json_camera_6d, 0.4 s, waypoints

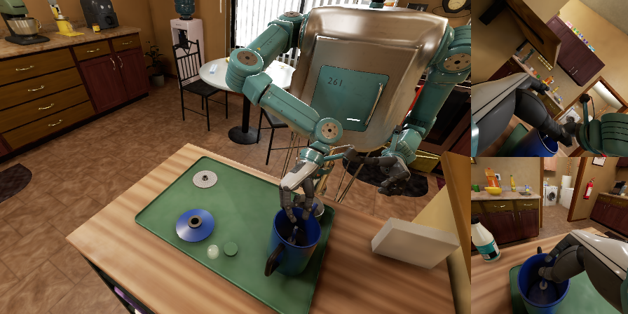R 159 147 552, 13 99 8, -97 14 -21, 6, tips 15 32 125, 15 63 126, 7 43 74. L 334 37 555, -98 1 -19, -17 -53 83, 96, tips 15 12 123, 21 -106 124, 4 -106 125. Camera 656, 3 -77 -63
{"right": {"position": [0.159, 0.147, 0.552], "rotation": [0.219, 0.052, -0.974, -0.968, 0.141, -0.210], "gripper": 0.006, "thumb": [0.015, 0.032, 0.125], "index": [0.015, 0.063, 0.126], "middle": [0.007, 0.043, 0.074]}, "left": {"position": [0.334, 0.037, 0.555], "rotation": [0.095, -0.847, -0.523, -0.166, -0.531, 0.831], "gripper": 0.096, "thumb": [0.015, 0.012, 0.123], "index": [0.021, -0.106, 0.124], "middle": [0.004, -0.106, 0.125]}}

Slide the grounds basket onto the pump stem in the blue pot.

{"right": {"position": [0.159, 0.147, 0.552], "rotation": [0.233, 0.056, -0.971, -0.964, 0.144, -0.223], "gripper": 0.028, "thumb": [0.015, 0.014, 0.127], "index": [0.017, 0.083, 0.128], "middle": [0.005, 0.051, 0.096]}, "left": {"position": [0.334, 0.037, 0.555], "rotation": [0.095, -0.847, -0.523, -0.166, -0.532, 0.831], "gripper": 0.096, "thumb": [0.015, 0.012, 0.123], "index": [0.021, -0.106, 0.124], "middle": [0.004, -0.106, 0.125]}}
